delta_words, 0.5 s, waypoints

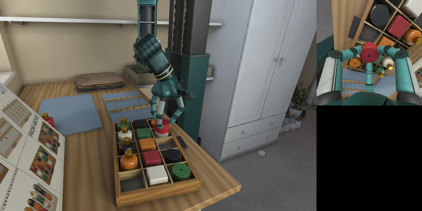R 25 306 541, -7 100 -1, -97 -7 -21, 46, tips 0 -30 152, 27 15 152, -29 17 152. Base. Camera 1179, 1 42 91, 100 -3 0

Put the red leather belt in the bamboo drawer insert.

R right 16 down 24 near 21 tipaway 1 ccw 2 tipright 4 close 15t500510496i489495497m515495495 B500500500
